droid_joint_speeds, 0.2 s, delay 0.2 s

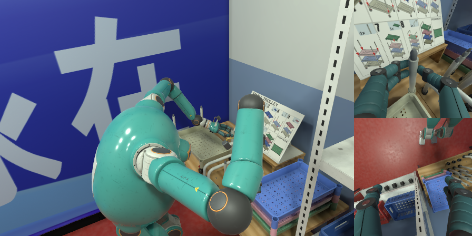R joints 93 90 -38 125 119 -108 -25, 342 -276 1100, 0 0 -100, 0 100 0, 126, tips 0 -75 146, 12 74 147, -12 74 147. L joints 50 89 -85 97 -90 -32 -96, 517 427 781, 86 -32 -39, -35 -94 -1, 13, tips 0 16 144, 12 -14 146, -12 -14 146. Torso joints 442. Base. Camera 87 -877 1660, 7 88 -48, 99 -13 -10

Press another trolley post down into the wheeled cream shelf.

[0.01, -0.03, -0.01, -0.02, -0.01, -0.01, 0.01, 0.00, 0.000, 0.000, 0.000, 0.000, 0.000, 0.000, 0.000, 0.000, 0.000, 0.00, -0.07, -0.02, -0.08, -0.03, 0.09, 0.06, 1.00, 0.000, -0.006, -0.002, 0.000, 0.007, 0.000, 0.000, 0.000, 0.000, -0.001, 0.000, 0.000, 0.00]
